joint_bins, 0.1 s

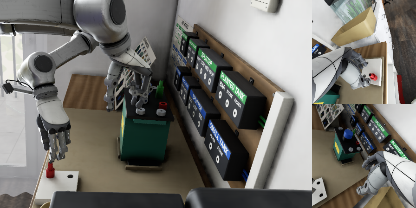R joints 118 87 -101 124 103 -53 24, 572 -268 316, -7 -6 -100, 82 57 -9, 66, tips 12 10 134, 26 91 135, 7 92 135, -11 43 71. L joints 93 21 -92 130 42 -67 87, 392 -186 116, 0 0 -100, -58 82 0, 40, tips 14 -22 134, 26 -78 135, 7 -79 135, -11 -44 71. Torso joints 656. Base. Camera 516 -941 623, 18 90 -40, 98 -13 14

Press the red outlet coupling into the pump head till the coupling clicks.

128 128 128 128 128 128 128 162 128 128 128 128 128 128 128 128 128 128 128 128 125 126 126 127 124 127 128 98 128 128 128 128 128 128 128 128 128 128 128 128 128 128 128 128
